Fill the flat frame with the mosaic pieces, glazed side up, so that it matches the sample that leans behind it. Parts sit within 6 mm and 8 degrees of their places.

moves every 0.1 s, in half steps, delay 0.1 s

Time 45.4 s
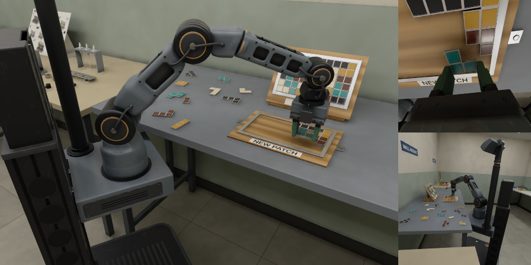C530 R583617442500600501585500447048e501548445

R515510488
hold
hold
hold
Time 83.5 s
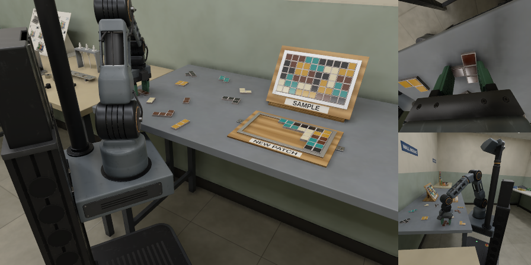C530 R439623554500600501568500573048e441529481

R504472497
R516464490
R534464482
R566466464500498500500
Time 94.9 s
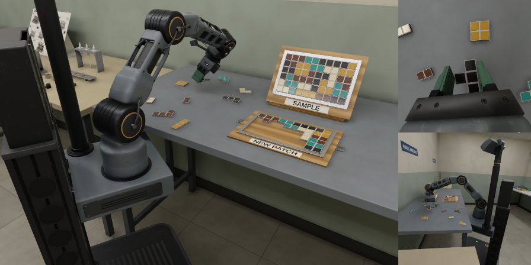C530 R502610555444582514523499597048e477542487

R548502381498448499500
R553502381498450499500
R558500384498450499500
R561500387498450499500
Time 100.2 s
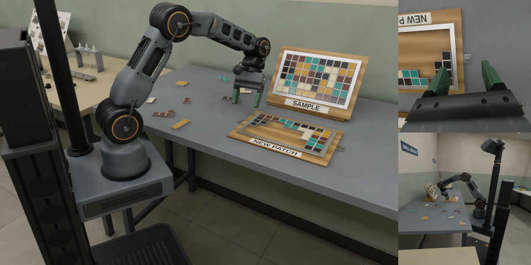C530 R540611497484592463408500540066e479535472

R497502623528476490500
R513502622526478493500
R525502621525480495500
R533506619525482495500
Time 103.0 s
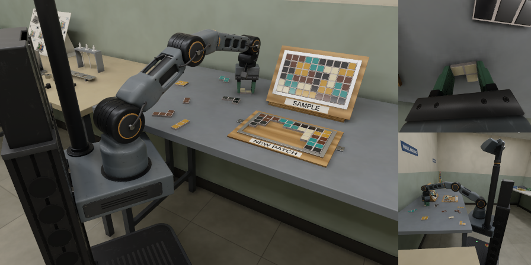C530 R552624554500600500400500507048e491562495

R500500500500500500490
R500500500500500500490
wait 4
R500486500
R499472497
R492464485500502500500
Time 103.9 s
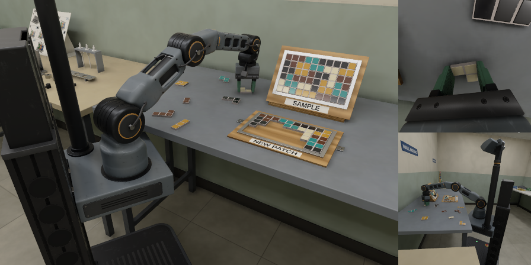C530 R552621554500600500400500507048e491561495

R483462467500506500500
R471466435500512500500
R460472407500516500500
R460482394499516502500
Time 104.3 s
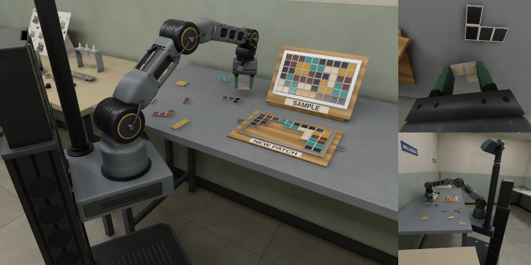C530 R546614541501600500401501515048e484545485

R464494391499518502500
R471500390499520502500
R477500387499518502500
R486500384497518501500
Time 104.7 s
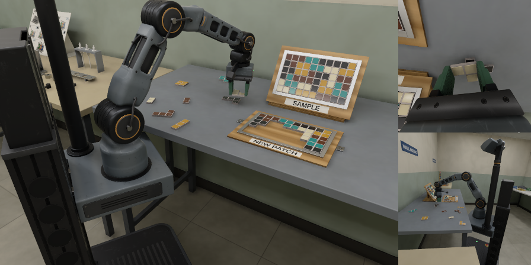C530 R539613517500600501404500528048e474532470

R492500385498520499500
R500500387500520500500
R507500386499518502500
R516506387497518501500
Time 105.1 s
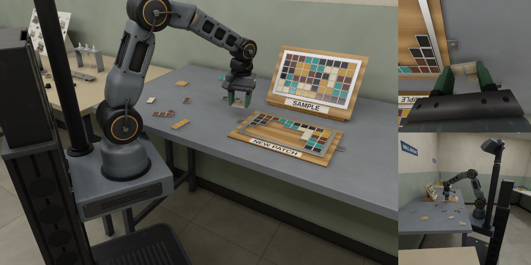C530 R538613495500600501409500541048e469527461

R520514391498518499500
R522520401498516499500
R524522415498514499500
R520520440500510500500
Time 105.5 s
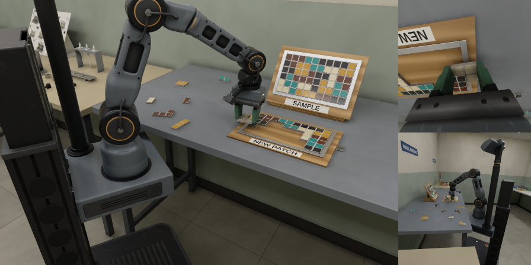C530 R542617470500600500415500553048e469526453

R514514464499506502500
R508508484
hold
hold
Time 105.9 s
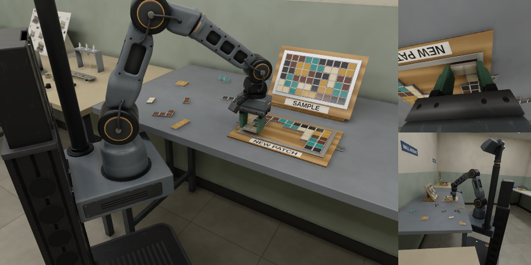C530 R544619465500600500417500555048e471527452

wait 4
R499502502
R501504503
R501504503
R500506500
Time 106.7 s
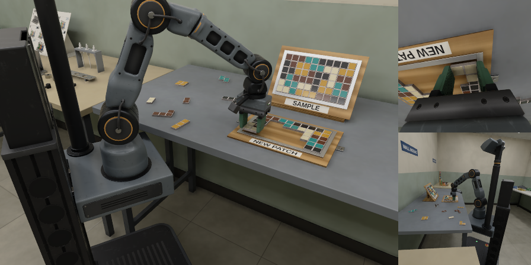C530 R544619465500600500416500555048e472527452

R498508499
R500508500
R500506500
R500506500
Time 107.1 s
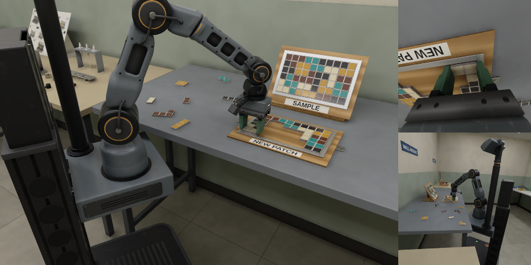C530 R544621466500600500416500555048e472527453

hold
hold
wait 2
R497500501501502498514
R497500501501502498506
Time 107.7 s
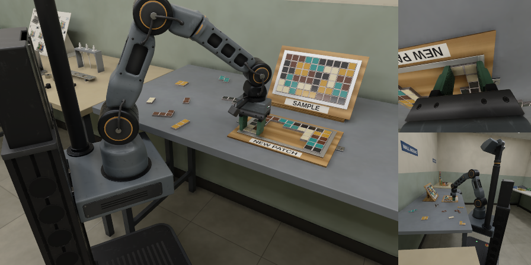C530 R544622466500600500417500555048e472527453

R499500502500500500500
hold
R500500500
hold
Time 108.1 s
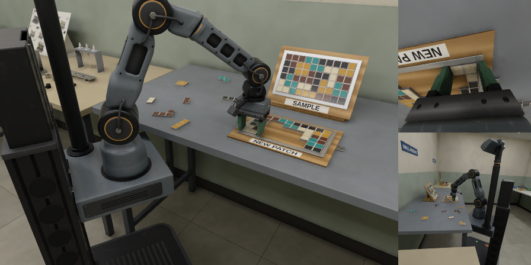C530 R544622466500600500417500556056e472527453

hold
hold
R500486500
R499472502500502500512
R496466512499510502500
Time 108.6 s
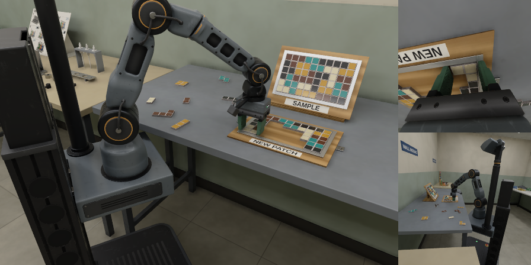C530 R544620466500600500417500556054e471527452

R491464527496522503500
R480468555495544506500
R472474580494564508500
R467486593493570510500
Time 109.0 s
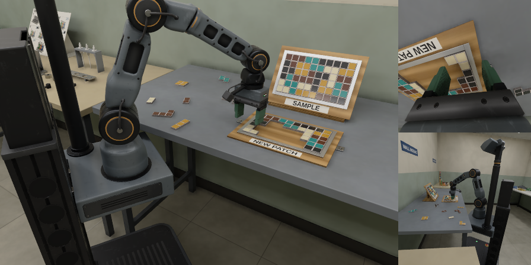C530 R541612475497600497434500575066e468526455

R465494599494572511500
R463500607496574512500
R464500612500574513500
R466500618501572512500
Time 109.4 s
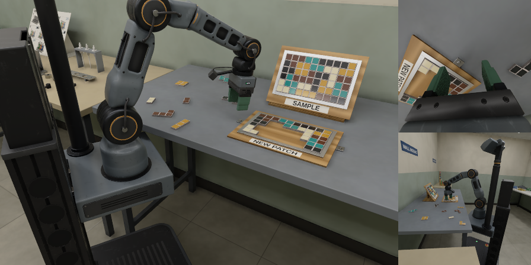C530 R533611497487599497483501599066e471528463

R470502619503570513500
R473502621505568512500
R477500623505568512500
R482498626506568510500
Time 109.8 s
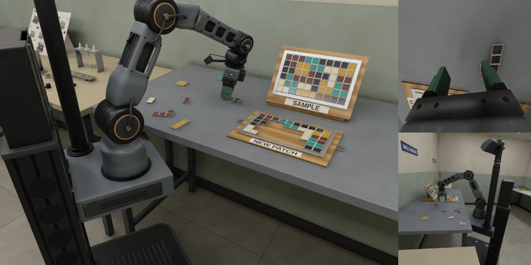C530 R527611524480598507536500593066e474533473

R487500626507566508500
R494500625509566509500
R500500626512566508500
R508500628511566506500
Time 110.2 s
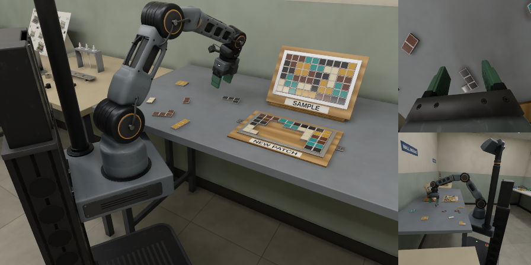C530 R524611551481596522576501564066e477540483

R512500628511568506500
R520502627513570505500
R526502624512570502500
R529510610512562499500
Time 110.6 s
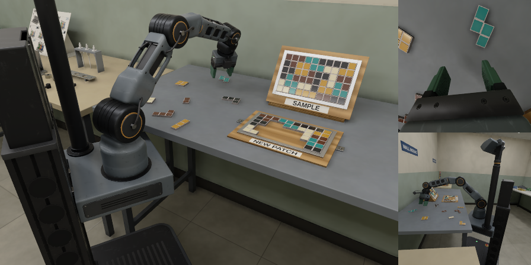C530 R528611579493593536598501518066e480552497

R528520593512556499500
R523520564510540498500
R516516540505524498500
R507508517503512499500
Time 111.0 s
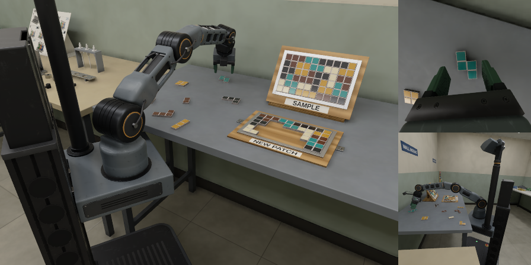C530 R532614596507591541598500483066e481565506

R504504505
hold
hold
hold
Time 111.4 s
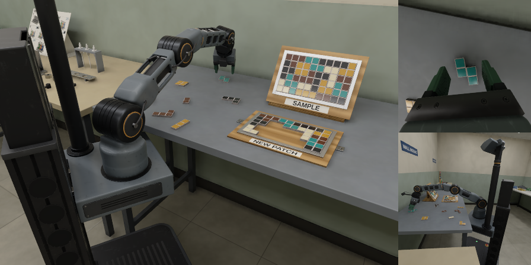C530 R533615597508590542598500479066e481566506

hold
R500512500
R500524500
R500528500500502500500
R500526500500502500489
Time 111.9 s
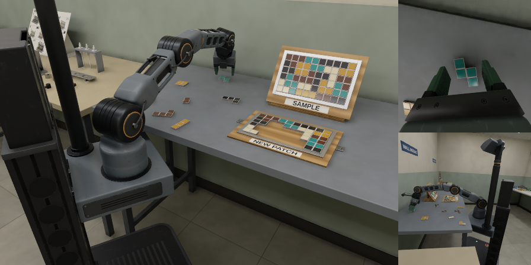C530 R533618597509590542598500479066e481566506

R500518500
R500510500
hold
hold
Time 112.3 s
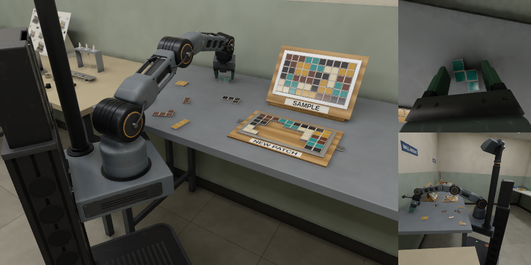C530 R533622597509590542598500478066e482567507

R501500498500500500460
R501500498500500500460
R500500500500500500460
R500500500500500500490
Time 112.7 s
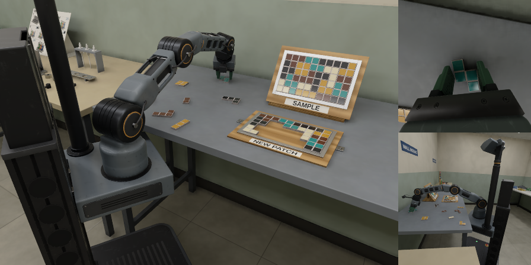C530 R533622597509590542598500479048e482567506

R500500500500500500490
R500500500500500500490
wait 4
R500488500
R502472496
R503462481
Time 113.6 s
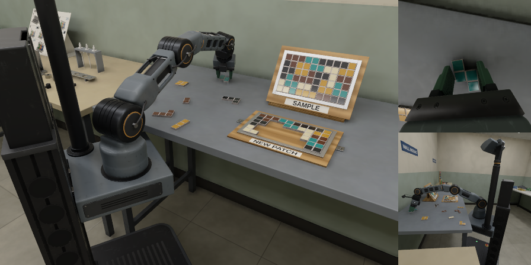C530 R533619597509590542598500479048e481566506

R507462461500504500500
R513464423500508500500
R519470390500508500500
R521482376500510500500
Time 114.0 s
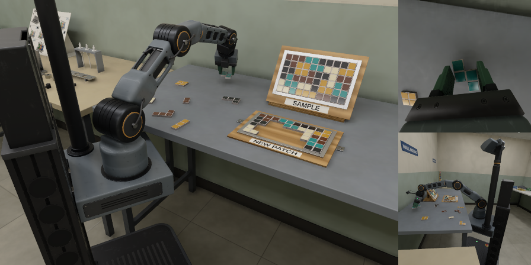C530 R536611582511590542597500474048e479550495

R522494374499510502500
R522500374497510501500
R522500374498510499500
R521500376498510499500
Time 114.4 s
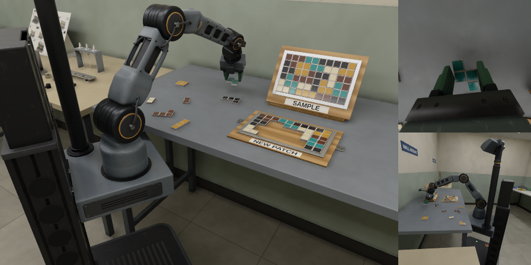C530 R541611554514590541594500467048e475536478

R521500378499510502500
R521500376499512502500
R523502377498512499500
R522502379498510499500
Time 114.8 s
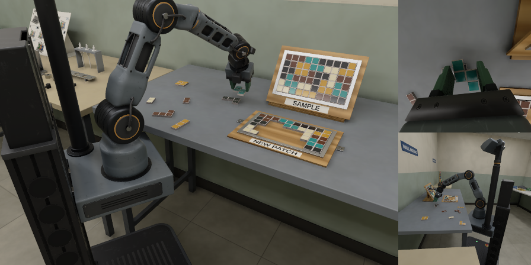C530 R545611527518590540591500459048e471529465

R521500376500510500500
R523500377499510502500
R524502375497510501500
R523508377498510499500
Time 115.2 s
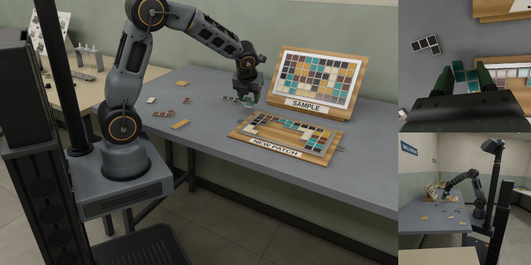C530 R549611499520590538588500452048e468526456

R522514379500510500500
R520520391500510500500
R517524405497508501500
R513520432497506501500
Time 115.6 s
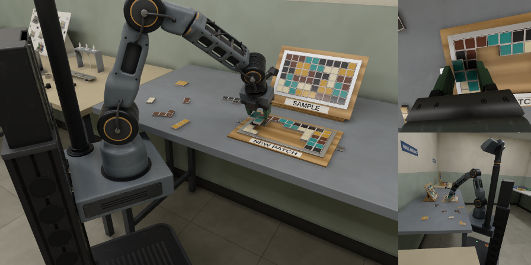C530 R553614478523590537584500446048e468526451

R510514460
R505508482
R503504495
hold
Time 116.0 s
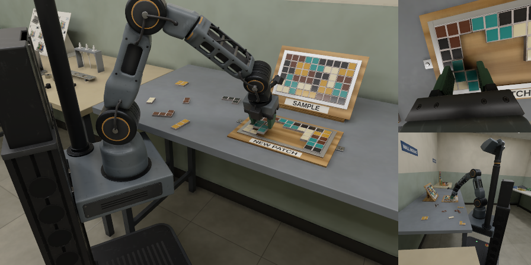C530 R554617470523590536583500445048e470526448

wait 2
R500500500
R499502497
hold
R499502497500502500500
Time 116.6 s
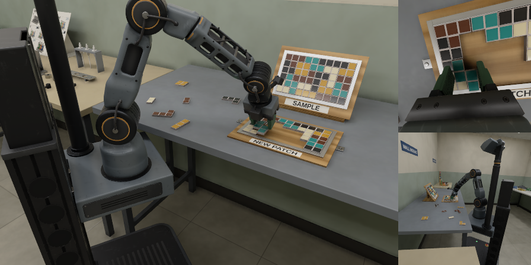C530 R554617469523590536583500445048e470527448

R501506498
R501508498
R500508500
R500506500
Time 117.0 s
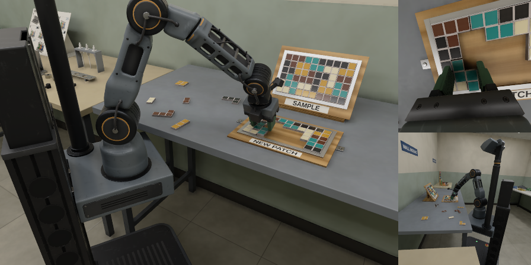C530 R554619469524590535583500444048e471527448

hold
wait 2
R497500501
R496500500500500500514
R497500501500498500506
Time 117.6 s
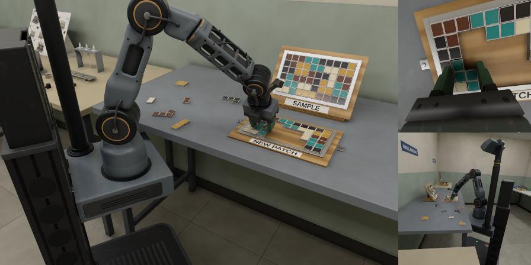C530 R554619469524590535583500444048e471527448

hold
R500500500500500500500
hold
hold
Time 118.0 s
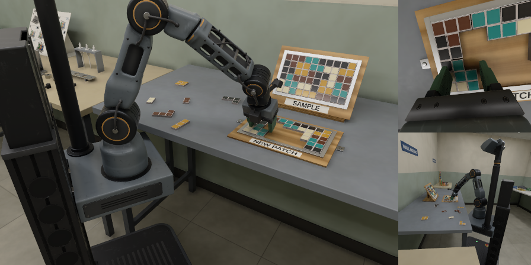C530 R554619469524590536583500445054e471527448

hold
hold
R500486500
R496472503500500500512
R488464514500494500500
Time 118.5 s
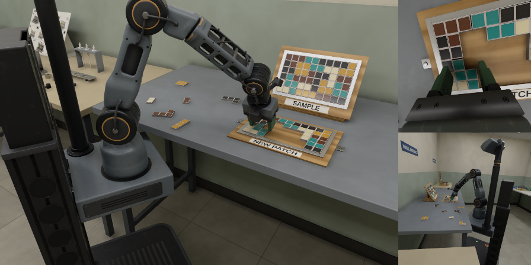C530 R554617469523590536583500445054e470527448

R476466533497488501500
R452476563494476503500
R429488589491466504500
R421496601491460504500
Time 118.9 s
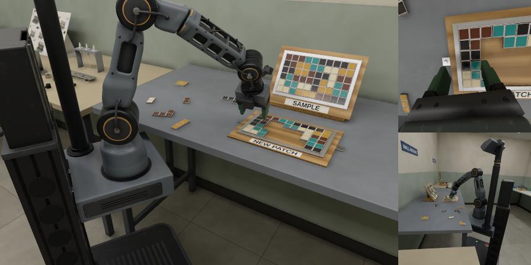C530 R543611483516592535592499460066e462524451

R419500600491458504500
R420502598491458504500
R419502600490458502500
R422502599490456502500
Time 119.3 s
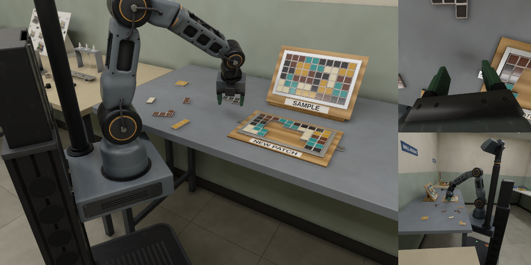C530 R526611505503595530600499491066e457523455

R425500596490456502500
R427500597489456499500
R430502596489456499500
R435500595489456499500
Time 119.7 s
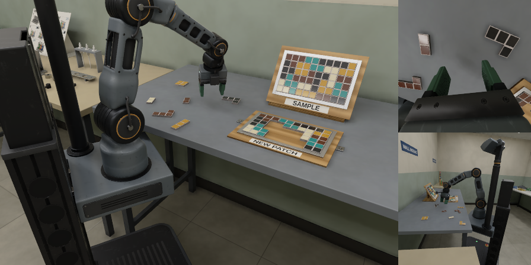C530 R510611526495598521597500524066e458524462

R439500592490456497500
R440502593491456495500
R444502595491456495500
R449500595491458495500
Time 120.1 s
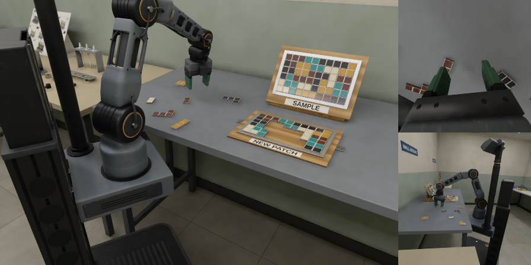C530 R497611547493599511584500554066e459528474

R452500597492456494500
R453506599495456493500
R457512600495458493500
R465518590495462493500
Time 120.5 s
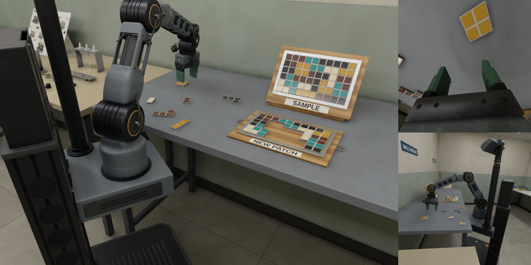C530 R487612568496600503562500579066e459537491

R471522577497468494500
R479520554498476495500
R488514532499486497500
R497508514500494500500
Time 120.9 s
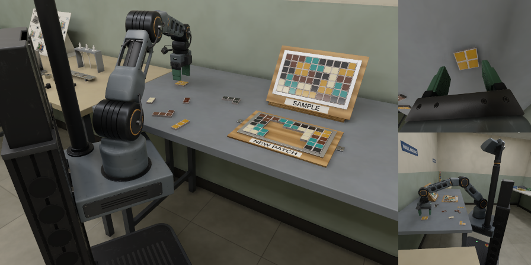C530 R482616580499600500546500589066e459545500

hold
R500500500
hold
R500502500
R502512501
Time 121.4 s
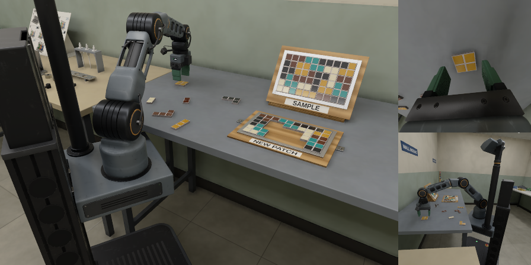C530 R482617582499600500545500589066e459547502

R503522499500498500500
R503528499
R500524500501498498489
R500516500
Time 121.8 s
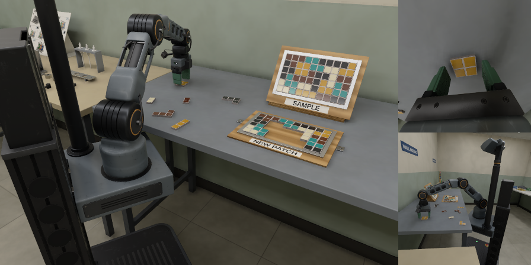C530 R482622582500600500544500590066e459548503

R500508500500500500500
R500504500
R500502500
R500500500500500500460
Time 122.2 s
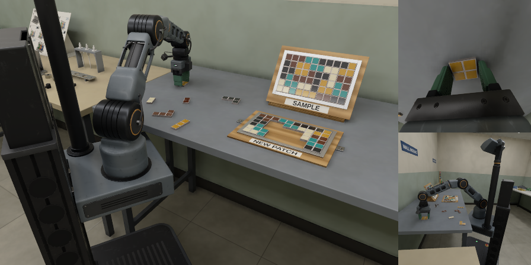C530 R482624582500600500544500590055e459548504

R500500500500500500460
R500500500500500500460
R500500500500500500490
R500500500500500500490
R501500498500500500490
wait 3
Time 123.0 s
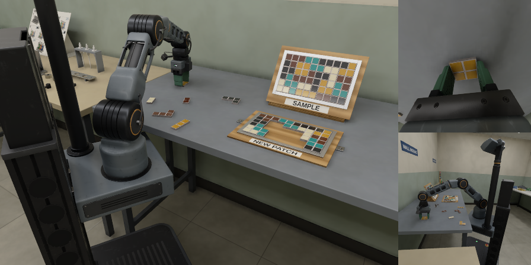C530 R482624581500600500544500590048e459548503

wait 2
R500486500
R501472498
R512464486
R526462466500502500500
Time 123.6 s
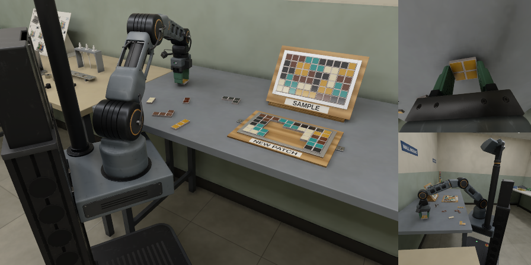C530 R483619580500600500544500590048e459546502

R551466436
R571470411500504500500
R579484399
R583494397498504499500
